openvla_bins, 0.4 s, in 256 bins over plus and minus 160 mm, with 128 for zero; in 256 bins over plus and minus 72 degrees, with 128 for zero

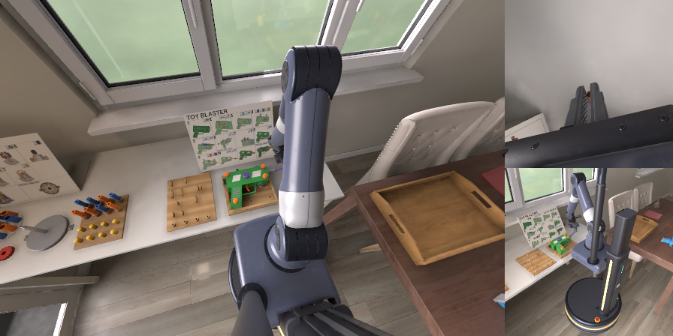R 178 -14 844, 33 43 84, 22 83 -51, 8. Base. Head -13 58. Camera 1519, 0 -53 -85

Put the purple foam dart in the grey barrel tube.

126 126 124 128 128 128 12 128 128 128 128 128
